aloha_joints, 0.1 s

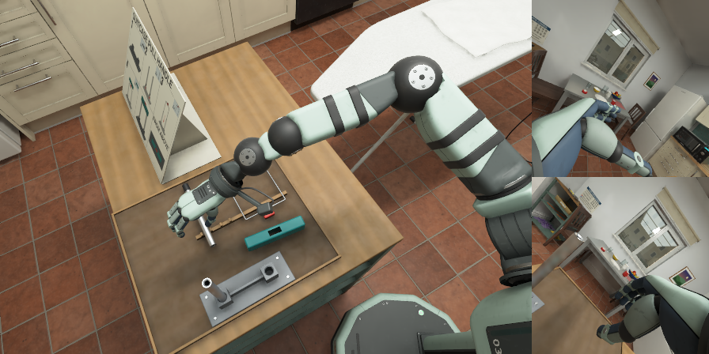R joints 125 47 43 87 9 -11 -68, 652 -225 193, 32 21 -92, 78 49 39, 45, tips 12 6 105, 17 64 105, 3 64 105, -11 64 102. L joints 142 79 79 141 46 27 42, 466 186 422, 58 -82 -4, -82 -58 0, 81, tips 13 10 103, 18 -89 104, 3 -89 105, -11 -90 102. Torso joints 687. Base. Camera 463 -14 794, 7 -49 -87, -100 -6 -5
[2.485, 1.379, 1.373, 2.457, 0.802, 0.469, 0.724, 1.00, 0.013, 0.010, 0.103, 0.018, -0.089, 0.104, 0.003, -0.089, 0.105, -0.011, -0.090, 0.102, 2.181, 0.823, 0.742, 1.514, 0.164, -0.187, -1.187, 0.56, 0.012, 0.006, 0.105, 0.017, 0.064, 0.105, 0.003, 0.064, 0.105, -0.011, 0.064, 0.102, 0.687, 0.000, 0.000, 0.000]

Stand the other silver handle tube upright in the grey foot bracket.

[2.485, 1.379, 1.372, 2.457, 0.801, 0.470, 0.724, 1.00, 0.013, 0.010, 0.103, 0.018, -0.089, 0.104, 0.003, -0.089, 0.105, -0.011, -0.090, 0.102, 2.066, 0.836, 0.717, 1.398, 0.058, -0.247, -1.244, 0.43, 0.012, 0.015, 0.105, 0.017, 0.061, 0.105, 0.003, 0.060, 0.105, -0.011, 0.060, 0.102, 0.687, 0.000, 0.000, 0.000]
